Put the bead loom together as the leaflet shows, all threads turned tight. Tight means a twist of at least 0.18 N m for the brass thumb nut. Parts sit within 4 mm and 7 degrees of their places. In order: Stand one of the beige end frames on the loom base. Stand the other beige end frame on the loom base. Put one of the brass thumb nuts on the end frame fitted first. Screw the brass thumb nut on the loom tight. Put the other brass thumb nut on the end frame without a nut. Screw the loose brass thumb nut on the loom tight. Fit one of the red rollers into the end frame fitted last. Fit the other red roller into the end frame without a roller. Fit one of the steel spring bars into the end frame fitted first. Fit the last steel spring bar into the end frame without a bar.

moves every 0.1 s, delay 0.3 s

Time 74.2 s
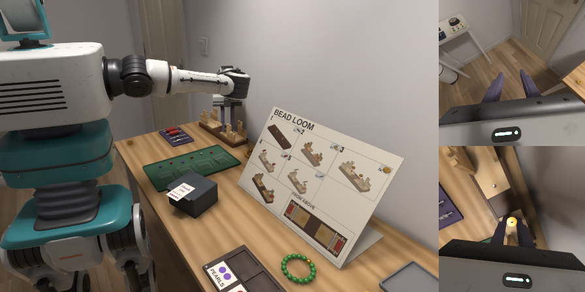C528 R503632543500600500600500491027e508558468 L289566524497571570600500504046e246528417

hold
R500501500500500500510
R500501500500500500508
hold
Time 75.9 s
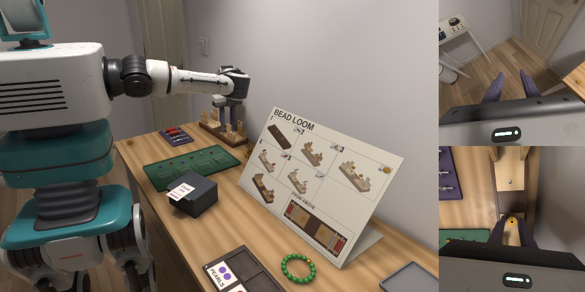C528 R503632543500600500588500548035e508558468 L289566524497571570600500504046e246528417

R500500500500446500500
R500500500500446500500
R500500500500446500500
R500500500500446500500
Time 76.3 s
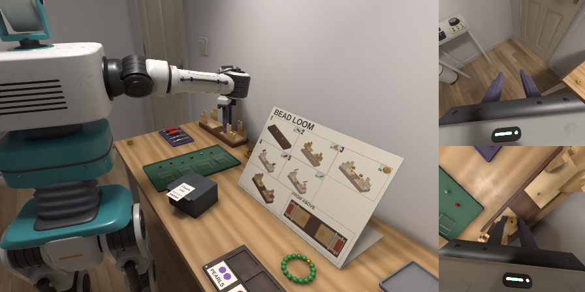C528 R503632543500600501525499597035e509557468 L289566524497571570600500504046e246528417

R500500500500445500500
R500500500500445499500
R500500500500449499500
R500500500499463500500
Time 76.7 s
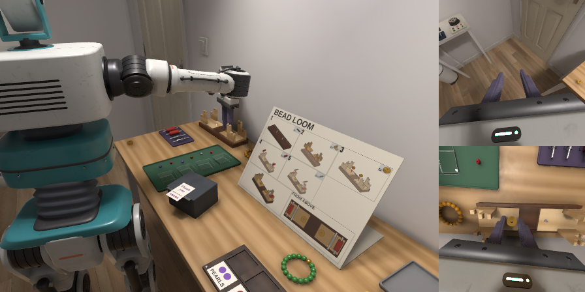C528 R503632543500600501446499584035e509556468 L289566524497571570600500504046e246528417

R500500500499478500500
R500500500500490500500
hold
hold
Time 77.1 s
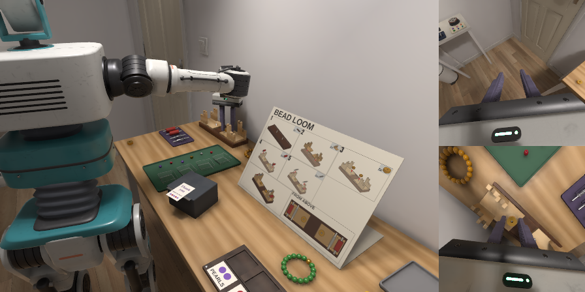C528 R503632543500600500406500534035e509556468 L289566524497571570600500504046e246528417

R500500500500501500479
hold
R500500500500500500500
hold
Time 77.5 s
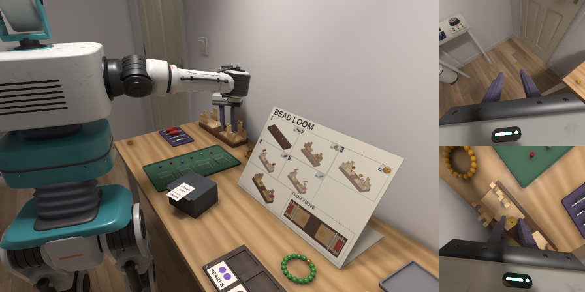C528 R503632543500600500404500529035e509556468 L289566524497571570600500504046e246528417

hold
hold
R500501500500501500500
R500501500500508500500
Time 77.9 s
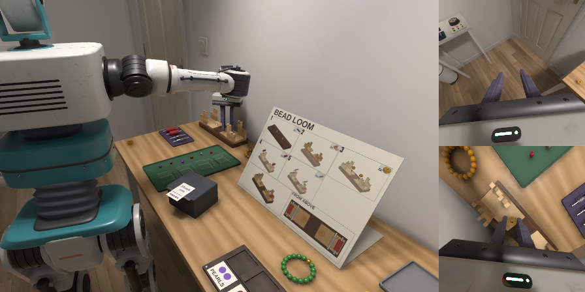C528 R503632543500600500404500529027e509556468 L289566524497571570600500504046e246528417

R500502500500518500500
R500502500500534500500
R500502500500547500500
R500502500500553500500
R500502500500555500500
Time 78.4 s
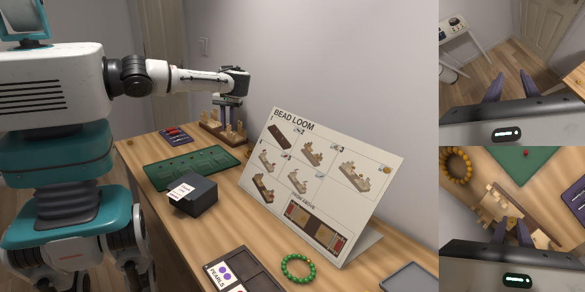C528 R503632543500600500412500547027e509556469 L289566524497571571600500504046e246528417

R500502500500555500500
R500502500500554500500
R500502500500555500500
R500502500500555500500
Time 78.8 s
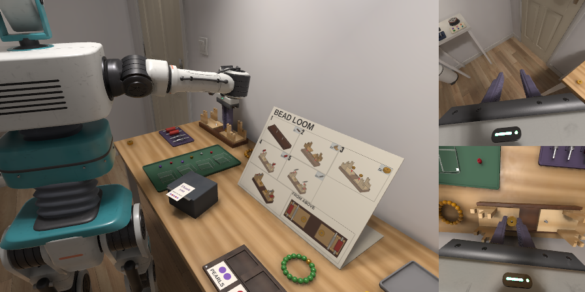C528 R503632543500600500463500593027e509556469 L289566524497571570600500504046e246528417

R500502500500555500500
R500501500500555500500
R500501500500555500500
R500501500501554500500e500504499
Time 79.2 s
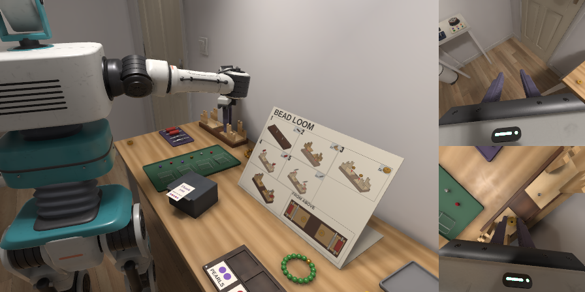C528 R503632543500600500543500590027e509557469 L289566523497571570600500504046e246528417

R500501500501554500500
R500501500500552500500
R500501500500538500500
R500501500500521500500
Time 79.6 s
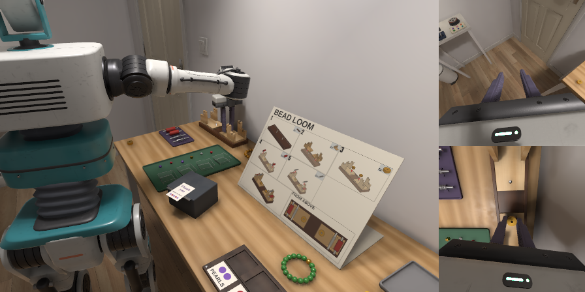C528 R503632543500600501598500520027e509558468 L289566524497571570600500504046e246528417

R500501500500509500500
R500501500500503500500
hold
hold
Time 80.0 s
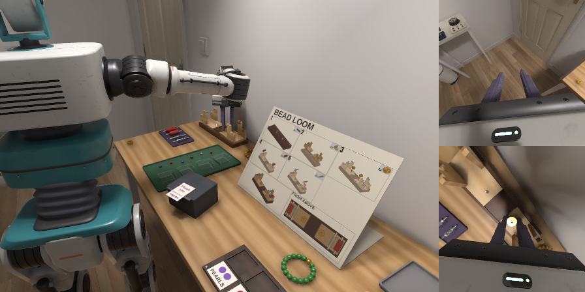C528 R503632543500600501596500473027e508558468 L289566524497571570600500504046e246528417

R500501500500500500510
R500501500500500500508
hold
hold
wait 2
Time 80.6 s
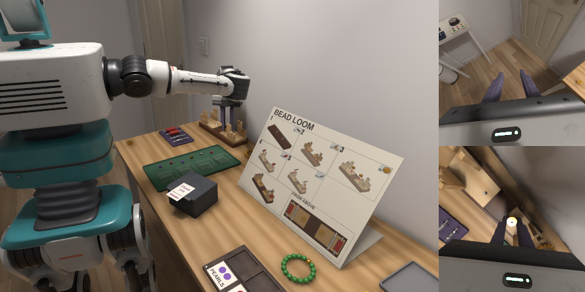C528 R503632543500600501596500471027e508558468 L289566524497571570600500504046e246528417

R500500500500495500500
R500499500500488500500
R500499501500475500500
R500499501500459500500
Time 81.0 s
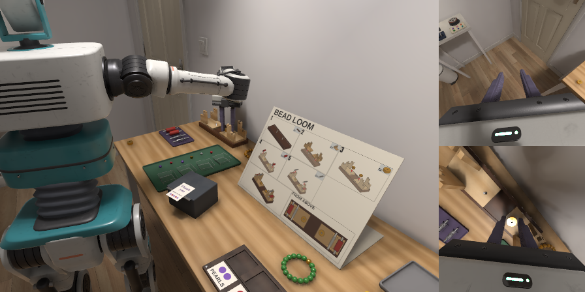C528 R503633543500600501596500472035e508558468 L289566524497571570600500504046e246528417

R500500500500449500500
R500500500500446500500
R500500500500446500500
R501499500500446500500
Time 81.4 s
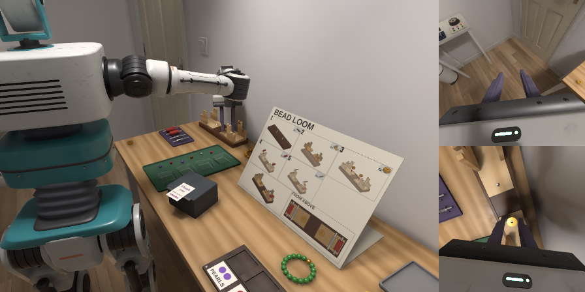C528 R503632543500600500598500519035e508558468 L289566524497571570600500504046e246528417

R501499500500445500500
R500500500500445500500
R499500500500446500500
R499500500500446500500
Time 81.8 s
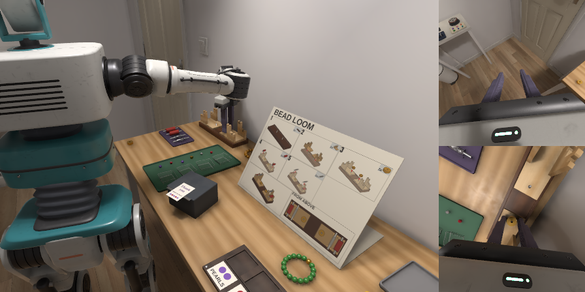C528 R503632543500600501544499590035e509557468 L289566524497571570600500504046e246528417

R500500500500446500500
R500500500500446500500
R500500500500446499500
R500500500500446499500
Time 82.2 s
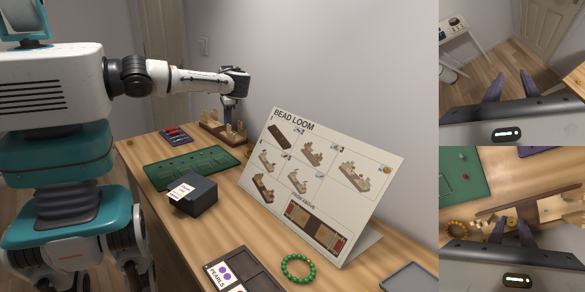C528 R503632543500600501474499596035e509556468 L289566524497571570600500504046e246528417

R500500500499455500500
R500500500499471500500
R500501500500485500500
R500501500500494500500
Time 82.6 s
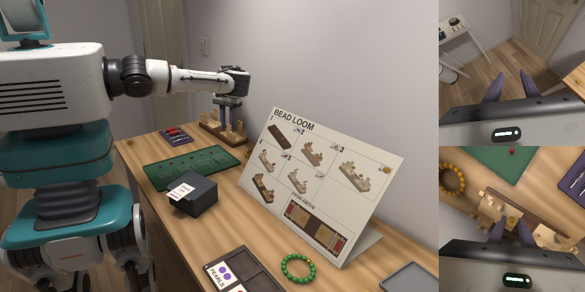C528 R503632543500600501412500548035e509556468 L289566524497571570600500504046e246528417

hold
R500500500
R501500500500500500479
hold
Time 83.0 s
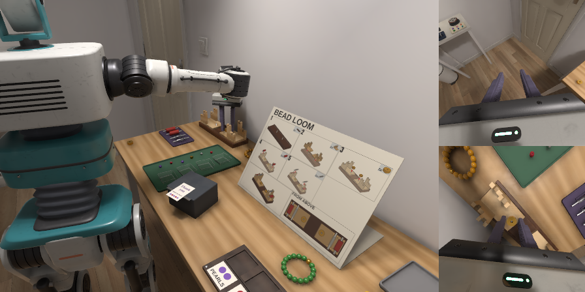C528 R503632543500600500404500529035e509556469 L289566524497571570600500504046e246528417

R500500500
hold
hold
hold
R500500500500505500500
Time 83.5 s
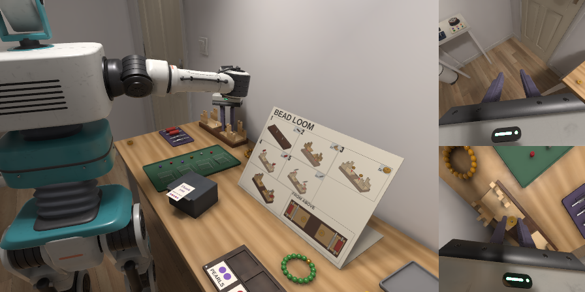C528 R503632543500600500404500529027e509556469 L289566524497571570600500504046e246528417

R500501500500513500500
R500501500500526500500
R500501500500541500500
R500501500500550500500
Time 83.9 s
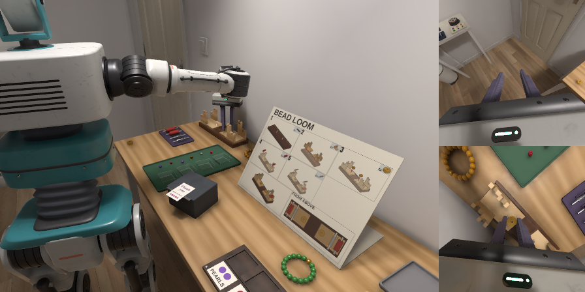C528 R503632543500600500406500534027e509556469 L289566524497571570600500504046e246528417

R500501500500553500500
R499501500500554500500
R499501500500555500500
R499501500500555500500
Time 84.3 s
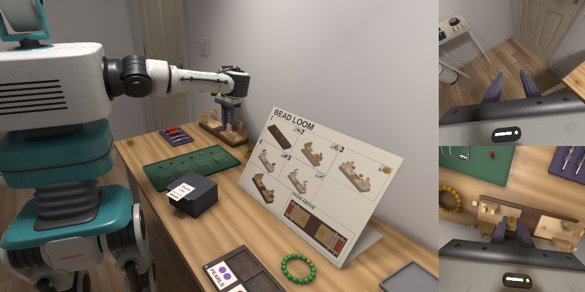C528 R503632543500600500444500583027e509556469 L289566524497571570600500504046e246528417

R499501500500554500500
R499501500500554500500
R499501500501554500500
R500501500501554500500
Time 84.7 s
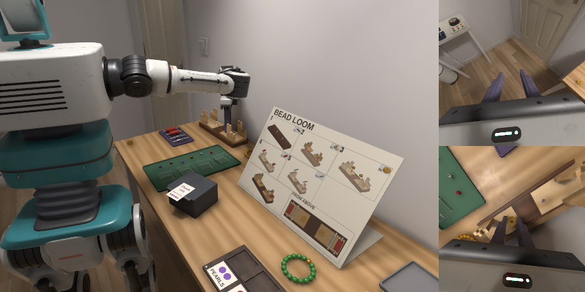C528 R503632543500600500524500597027e509557469 L289566524497571570600500504046e246528417

R500501501500554500500
R500501501500555500500
R500501501500555500500e499505499
R500501501500545500500
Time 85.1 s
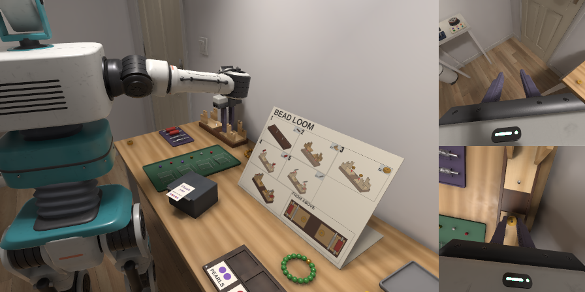C528 R503632543500600500587500549027e509557468 L289566524497571570600500504046e246528417

R500500501501529500500
R500500501501515500500
R500500501500506500500
hold
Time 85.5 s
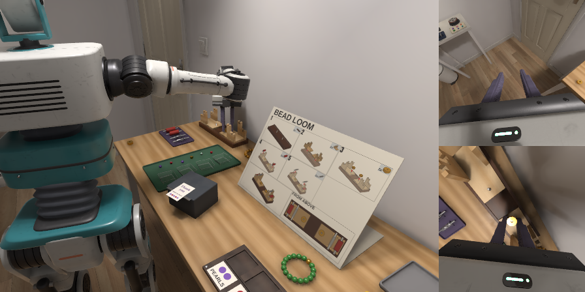C528 R503632543500600500598500479027e508558468 L289566523497571570600500504046e246528417

hold
R500500501500499500510
R500500501500499500508
hold
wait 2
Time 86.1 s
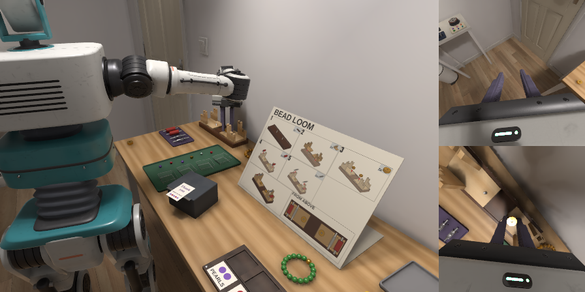C528 R503632543500600500596500471027e508558468 L289566524497571571600500504046e246528417

R500500500500500500500
R500500499500499500500
R501500500500492500500
R501499500500482500500
